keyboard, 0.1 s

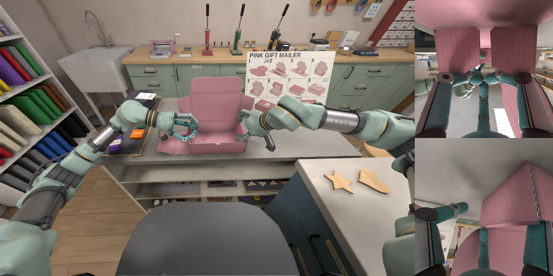R 155 383 436, -22 76 61, -97 -24 -5, 62, tips 0 -39 141, 32 22 140, -34 20 141. L -39 355 404, 95 32 3, -18 45 87, 5, tips 0 11 132, 9 -5 133, -9 -6 133. Base. Head 0 45. Camera 1294, 0 71 71, 100 0 0

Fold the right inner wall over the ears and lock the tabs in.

R> f2 x15 L> z14
